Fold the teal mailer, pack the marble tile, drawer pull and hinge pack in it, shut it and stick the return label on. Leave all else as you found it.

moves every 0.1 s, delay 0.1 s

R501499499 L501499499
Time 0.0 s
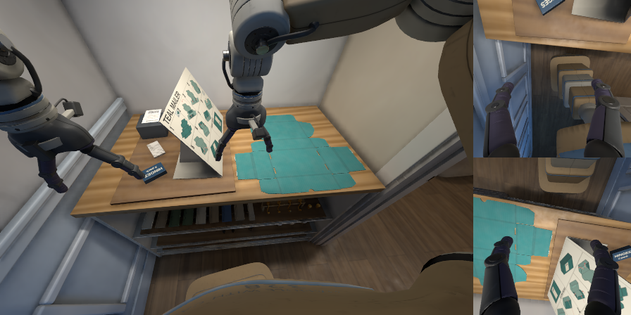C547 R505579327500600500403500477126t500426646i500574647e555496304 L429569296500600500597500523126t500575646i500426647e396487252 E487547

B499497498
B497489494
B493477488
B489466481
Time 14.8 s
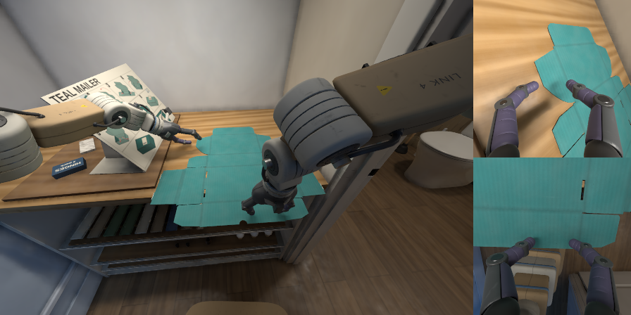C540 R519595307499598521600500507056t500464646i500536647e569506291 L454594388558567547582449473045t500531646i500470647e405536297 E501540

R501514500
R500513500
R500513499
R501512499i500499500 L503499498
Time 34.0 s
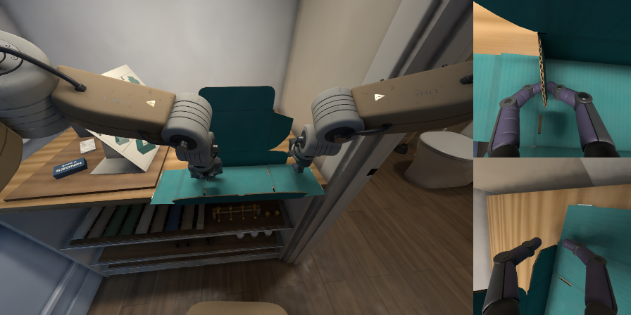C540 R550593359510576564517562424034t500474646i500525647e583511293 L477600343496588548598495518000t500497642i500483642e434515297 E501540

R485498485499500505500
R492498476498499505500
R494498472497495503500
R491498472496490499500t500501500
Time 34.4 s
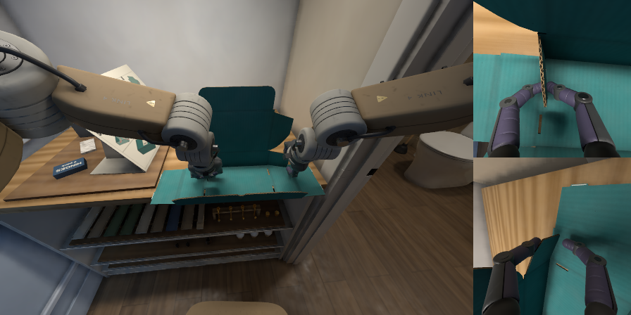C540 R544593352504578563514562423035t500474646i500525647e584511293 L477600343496588548598495518000t500497642i500483642e434515297 E501540

R488499476496484493500
R486499481496478488500
R485499488497475486500
R486499493499474484500t500502500
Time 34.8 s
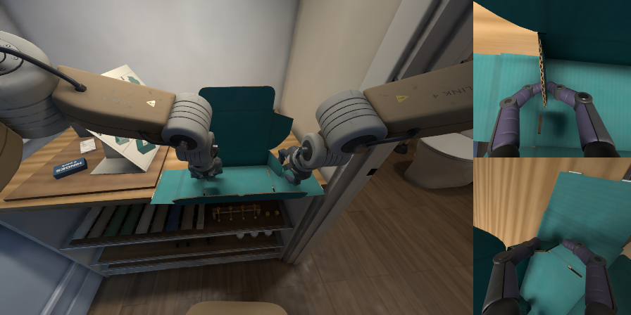C540 R539593343498581559541554427034t500474646i500525647e585508291 L477600344496588548598495518000t500497642i500483642e434515298 E501540

R485499497499474483500
R482499501499475483500
R478500505499475484500
R480499510500475483500t500498500
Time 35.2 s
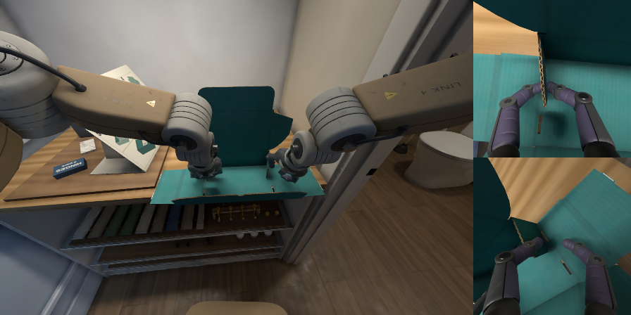C540 R533593343496583556576539448032t500477646i500525647e580507291 L477600344496588548598495518000t500497642i500483642e434515298 E501540

R481500515501477484500
R481500518501481487500t500498500
R486499516501488492500t500498500
R490499513501493496500
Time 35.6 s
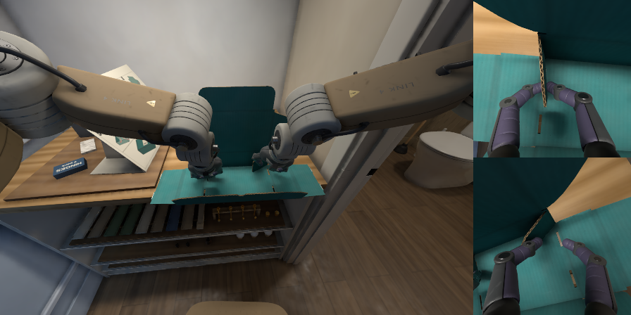C540 R525593349496583555594521474032t500476646i500525647e572507293 L477600344496588548598495518000t500497642i500483642e434515298 E501540

R493499511501496497500t500498500
R494499510500497498500
R497499506t500498501
Rt500496501
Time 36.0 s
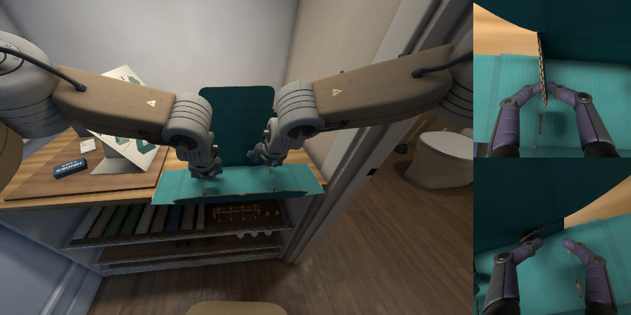C540 R523593354496583555596517480031t500477645i500525647e567509293 L477600344496588548598494518000t500497642i500483642e434515298 E501540

R499499501501500500500t500495502
Rt500494502 L499513498
R501499498500501501500t500486502i500507500
R506497489498505503500t500483501i500508500e507494497
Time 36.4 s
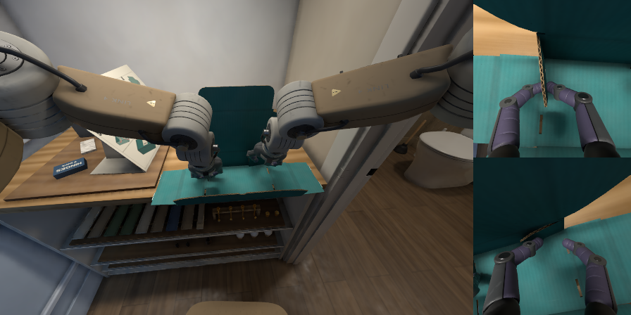C540 R523593354496583556597517481032t500476645i500525647e567509293 L477600344496588548598494518000t500497642i500483642e434515298 E501540

R512495481496510506500t500484501e513491495
R518492476493516509500t500491500
R520488478491521511500
R519483482490525511500t500499500
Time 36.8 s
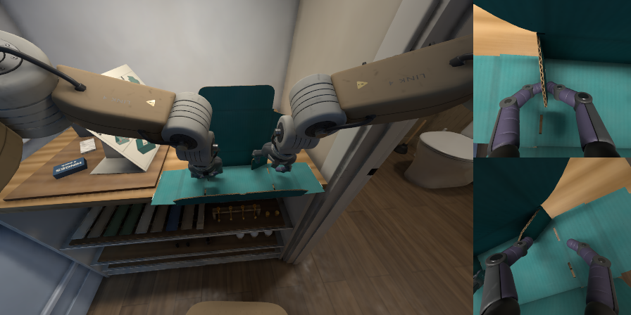C540 R528591346496586550590525463057t500459647i500533647e573506292 L477600344496588548598494518000t500497642i500483642e434515297 E501540

R517480486491525509500t500502500
R514479490492525507500t500504500
R511479493493523505500t500506500
R508480498494523501500t500506500
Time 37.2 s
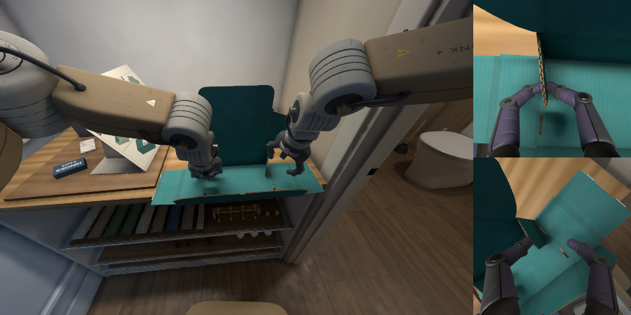C540 R535583341501592540567529432055t500461647i500533647e579502289 L477600344496588548598494518000t500497642i500483642e434515297 E501540

R507482498494524498500e472488494
R508485487495525497500e473483489
R510488474496526498500e483480485
R512494461497523500500e497480483
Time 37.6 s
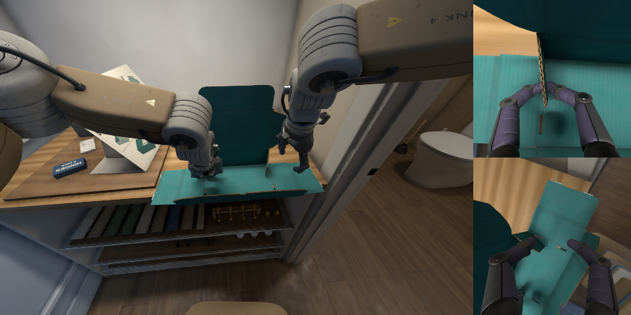C540 R539576337515594530539522411050t500466647i500533647e571497285 L477600344496588548598494518000t500497642i500483642e434514297 E501540

R511501456498519501500e508486487
R509511464498513501500
R506521476498508501500
R502527489499504500500
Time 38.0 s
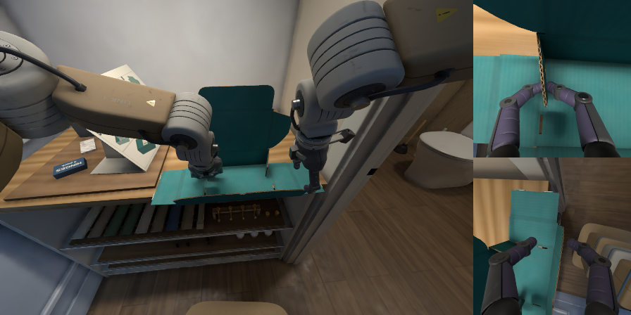C540 R544579322520595524516521403050t500466647i500533647e573491281 L477600344496588548598494518000t500497642i500483642e434515298 E501540

R500529496
R499529499
R499524499
R499514499
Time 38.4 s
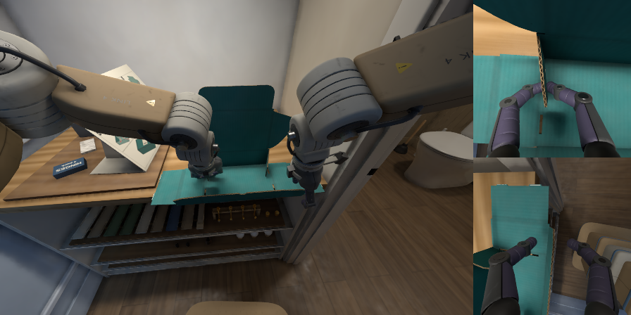C540 R544591320521595522513520403050t500466647i500533647e573497286 L477600344496588548598494518000t500497642i500483642e434515297 E501540

hold
hold
R500498502
R503494511500500502500
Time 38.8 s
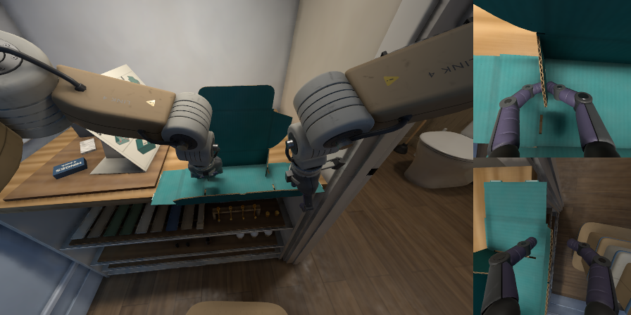C540 R544593320521595523514520403050t500466647i500533647e573499287 L477600344496588548598494518000t500497642i500483642e434515297 E501540

R505490521500501503500
R503487526500505505500
R498487527499511508500
R492489525499518509500
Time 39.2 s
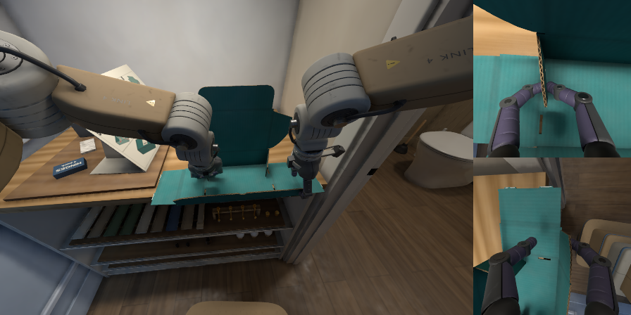C540 R545589329516596521507520402050t500466647i500533647e575499288 L477600344496588548598494518000t500497642i500483642e434515297 E501540

R487492523499522510500
R482495519498527510500
R480498513498528509500i500498500
R480501503502528510500e497507505
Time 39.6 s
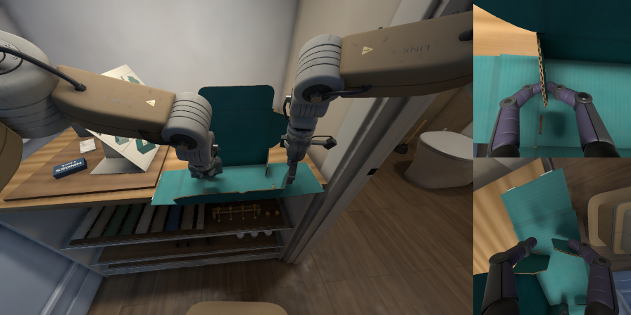C540 R540587337508599513470515406050t500466647i500533647e572503290 L477600344496588548598494518000t500497642i500483642e434514297 E501540

R481505494507528511500
R482507489509528511500
R483509488508527510500i500501500
R484510486501522507500
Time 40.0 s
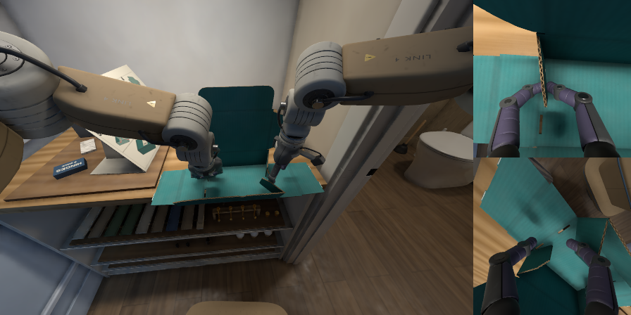C540 R532590336499598521433515427048t500466647i500532647e574507292 L477600344496588548598494518000t500497642i500483642e434515298 E501540

R486512485495516503500i500502500
R489511487494510501500e488505503
R493508490495506501500e492502501
Ri500502500
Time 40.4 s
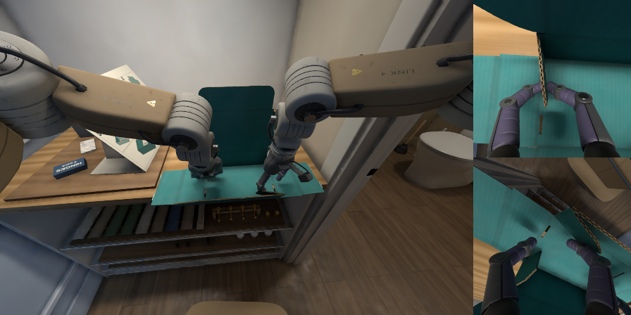C540 R527595330499599517419509442049t500466647i500532647e573510294 L477600344496588548598494518000t500497642i500483642e434515297 E501540

R499500498
R500499499
hold
hold
R505489505504496499500t500497500i500504500
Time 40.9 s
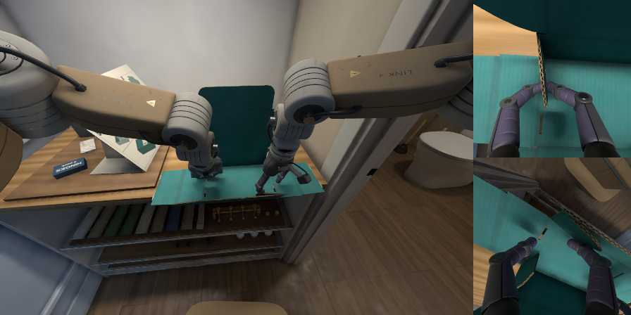C540 R526595329499599515418507443050t500466647i500533647e572510294 L477600344496588548598494518000t500497642i500483642e434515297 E501540

R511480512507491497500t500493500i500509500
R515478514500485493500i500510500
R515481513492482489500i500508499e473485492
R514482509491480486500i500502500e464483489
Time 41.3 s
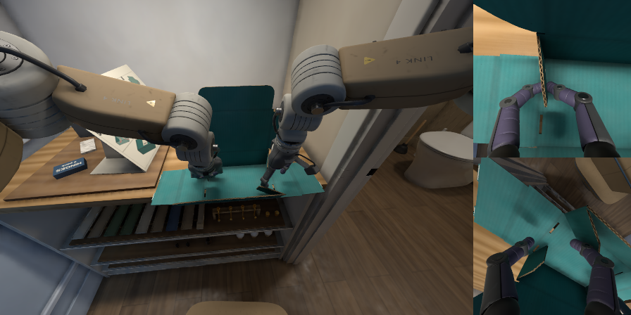C540 R530589333501598519426513434062t500461647i500540647e573506292 L477600344496588548598494518000t500497642i500483642e434515298 E501540

R514482505496479485500i500499500
R514484501501479486500i500497500
R515489499505480487500i500498500
R520499498508479490500
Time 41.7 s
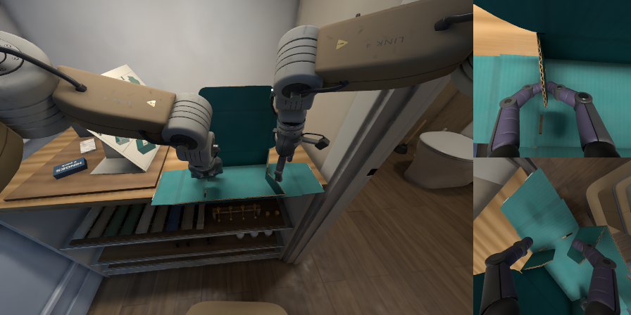C540 R537582336516598514452521415065t500459647i500541646e562499287 L477600344496588548598494518000t500497642i500483642e434515297 E501540

R525508497510475493500
R526514494510473494500
R525518490510473494500
R520527483509475493500
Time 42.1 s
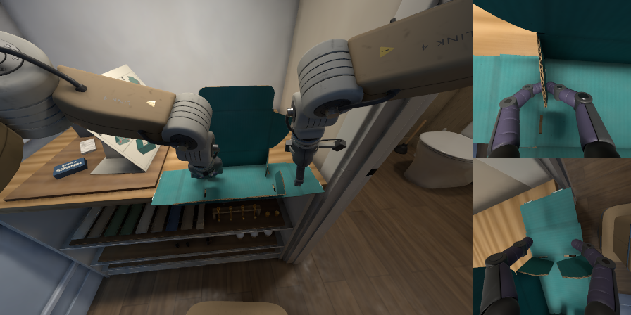C540 R547585335520592534488537408064t500459647i500540646e572495285 L477600344496588548598494518000t500497642i500483642e434515298 E501540

R513534480508478493500e515516510
R505531493506487495500e506522515
R501524508504495498500e503527517
R499513518e504523513
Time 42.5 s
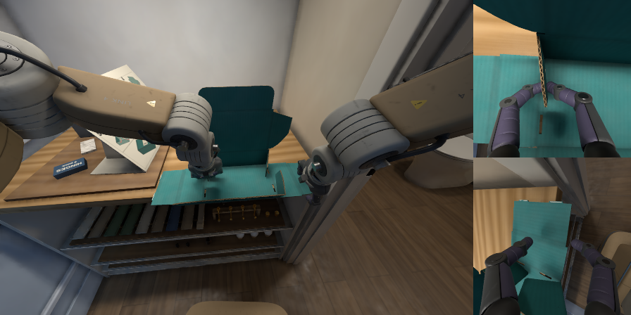C540 R553597331515586550519547414064t500459647i500540646e580500288 L477600344496588548598494518000t500497642i500483642e434515298 E501540

R498503520e504514508
R498499513
hold
hold
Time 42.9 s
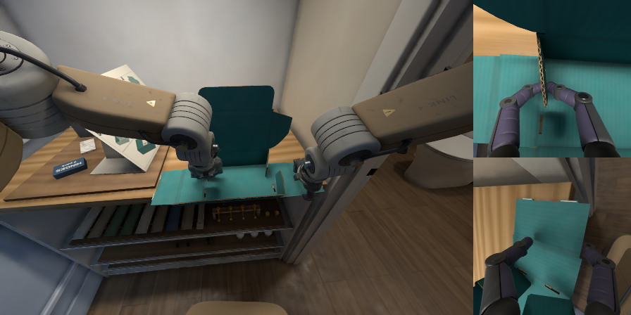C540 R553601338515585551520548414064t500459647i500541646e581507291 L477600344496588548598494518000t500497642i500483642e434515297 E501540

hold
R504487499502500499500
R509475499504499498500i500499500
R509468499505499498500
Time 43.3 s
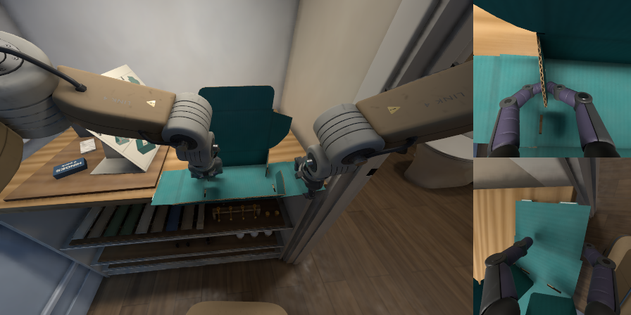C540 R554597338515584553520549415065t500459647i500541646e582506291 L477600344496588548598494518000t500497642i500483642e434515297 E501540

R507467499505499498500
R504465499505499499500i500498500
R501465499505499499500
R496466499504499501500e505482483
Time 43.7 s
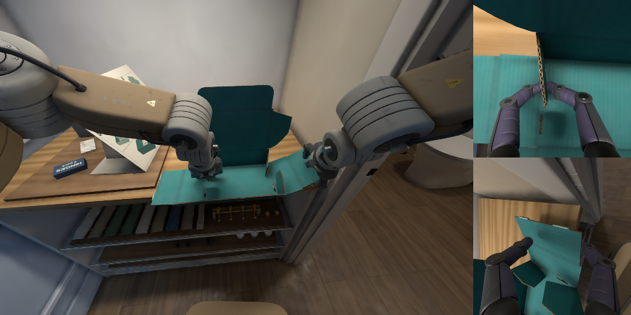C540 R557584338516579559523555420065t500459647i500541646e586498285 L477600344496588548598494518000t500497642i500483642e434515298 E501540

R492466498503499503500i500497501e506483482
R486469498501499505500e505486485
R481473499500500507500
R475477500496501507500i500497500
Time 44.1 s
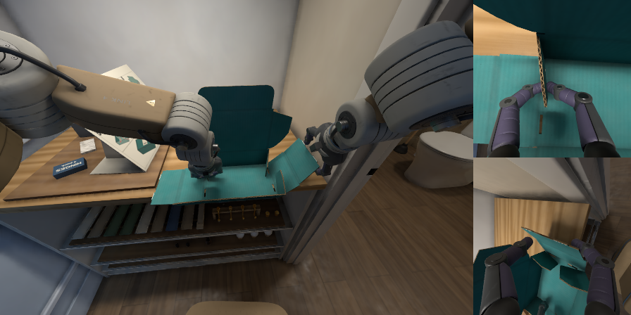C540 R553570337511578562521559422064t500459647i500540647e588491278 L477600344496588548598494518000t500497642i500483642e434515298 E501540

R471482501492501506500
R470488502487503506500i500498499
R472494503483506507500
R477499503481506507500
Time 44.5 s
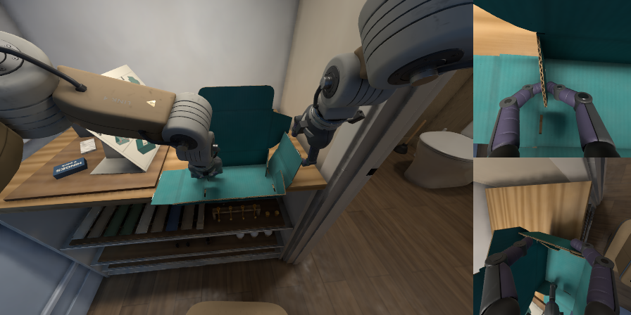C540 R541564338505586550512549414063t500459647i500539647e584489277 L477600344496588548598494518000t500497642i500483642e434515298 E501540

R482501502479505507500
R487504499478504505500i500499500
R490505495478501503500
R491505485483498501500i500501500
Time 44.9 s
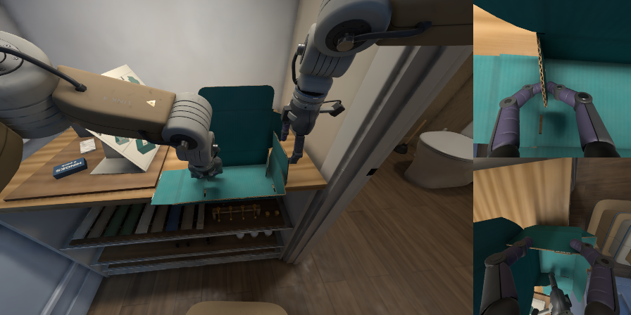C540 R534566337500598521503520402061t500459647i500537646e573493282 L477600344496588548598494518000t500497642i500483642e434515297 E501540

R491504474490495500500e494496497
R491504467494495499500i500503500e504491492
R490504468498497500500e508492493
R486509475504499500500t500501499e510498498
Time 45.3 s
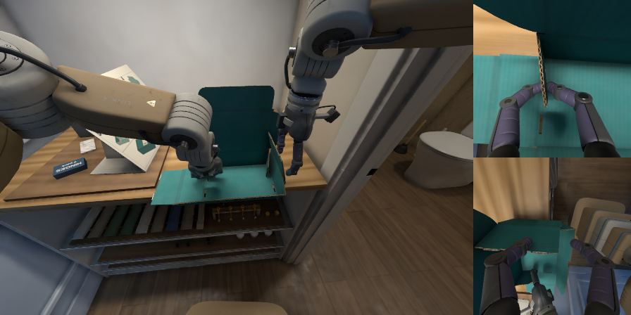C540 R531568326500600507509507401064t500458647i500539646e569492282 L477600344496588548598494518000t500497642i500483642e434515297 E501540

R483513482510499501500t500502499
R486516488517499502500
R493517491521500502500t500503500
R499517492523500502500
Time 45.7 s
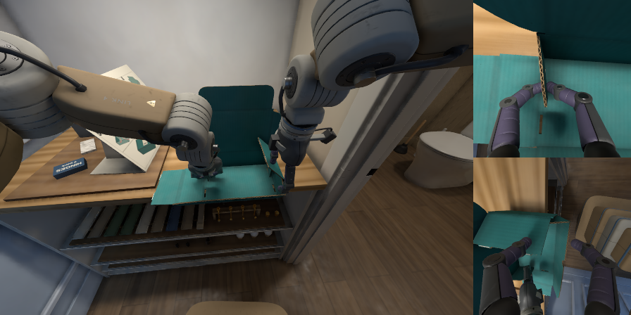C540 R525574320498597525509525404065t500457646i500540646e574492281 L477600344496588548598494518000t500497642i500483642e434515298 E501540

R502516494522499502500t500504500
R504515498521499502500t500505500
R505514502518499502500
R503509509510500501500t500505500
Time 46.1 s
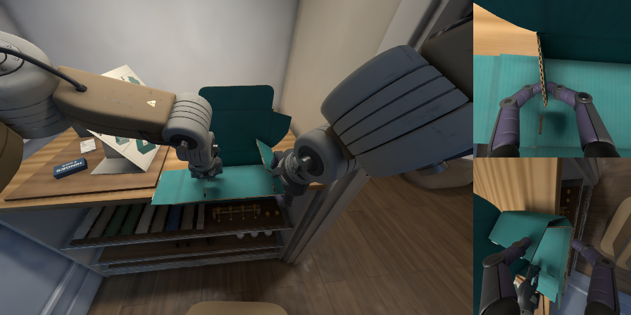C540 R526580319495583555508555417065t500458646i500540646e574492282 L477600344496588548598494518000t500497642i500483642e434515298 E501540

R500504517502500500500t500505500
R497500522496500499500t500504500e506507505
R495499522493500499500e504506505
R489499518489500498500
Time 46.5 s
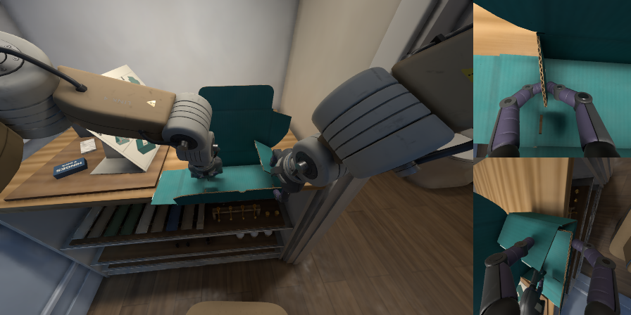C540 R526581326494582557508557418061t500463646i500541646e574494284 L477600344496588548598494518000t500497642i500483642e434515298 E501540

R483500513485500498500t500499500
R479502508483500498500
R480504506483500498500t500498501
R487503503489499499500t500498501i500497501
